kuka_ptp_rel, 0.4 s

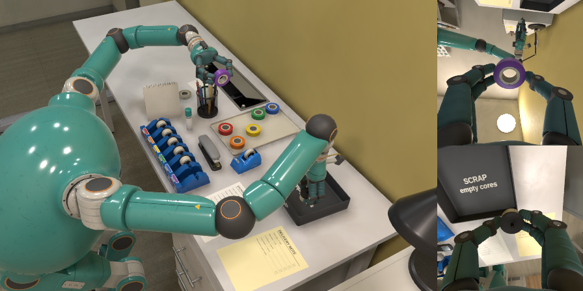R joints 118 67 -59 67 -90 107 -57, 637 -308 124, 0 1 -100, -9 -100 -1, 25, tips 0 -20 144, 12 22 146, -12 22 146. L joints 98 86 -43 107 -20 41 33, 529 80 296, 12 -99 -12, 99 12 -3, 46, tips 0 32 145, 12 -31 147, -12 -31 147. Torso joints 274. Base. Camera 148 -917 985, 26 69 -68, 94 -35 0

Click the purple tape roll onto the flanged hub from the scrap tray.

R: PTP_REL {A1 0.04, A2 -0.12, A3 -0.05, A4 -0.17, A5 -0.05, A6 0.00, A7 -0.05}
R: GRIP(10.4)
L: PTP_REL {A1 -0.06, A2 -0.04, A3 0.01, A4 -0.12, A5 0.04, A6 0.09, A7 -0.08}
L: GRIP(31.3)
SET_base({forward 0.1, left 1.6, turn_left 2.23})
